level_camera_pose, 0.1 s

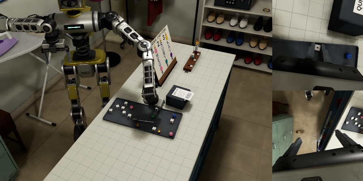R -451 781 1200, 0 100 0, 100 0 6, 110. L 85 1087 1135, 23 88 41, 87 0 -49, 17. Base. Camera 1113, -2 64 77, 100 4 0
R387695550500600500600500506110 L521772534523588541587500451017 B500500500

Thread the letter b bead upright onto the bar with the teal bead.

L521771534523588541587500451010
